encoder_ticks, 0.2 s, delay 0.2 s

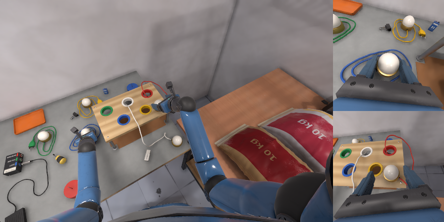R joints -10 9 102 18 -65 158, 624 -54 1069, 65 40 -64, 53 -85 1, 80. L joints 16 6 69 -21 -22 -154, 604 392 877, 74 34 -57, 42 -91 0, 61. Torso joints 818. Base. Head -8 55. Camera 102 -10 1733, 57 -8 -82, -14 -99 0
1930,2155,3211,2250,1314,3842,80,2225,2117,2830,1807,1802,291,61,818,0,0,2048,1958,2673

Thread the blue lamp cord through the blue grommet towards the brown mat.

1845,2094,3377,2245,1277,3874,50,2225,2079,3019,1872,1658,221,51,818,0,0,2048,1958,2672
